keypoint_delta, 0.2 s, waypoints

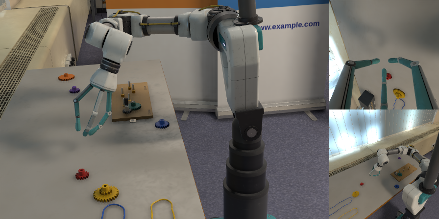R -281 639 1239, -42 87 -28, 87 30 -38, 31, tips 0 -22 199, 19 10 199, -18 11 199. Base. Camera 720, -2 42 91, 100 5 0

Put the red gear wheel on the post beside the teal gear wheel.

R500500496496499503504502499t500500500i499500500m500500500 B495553500
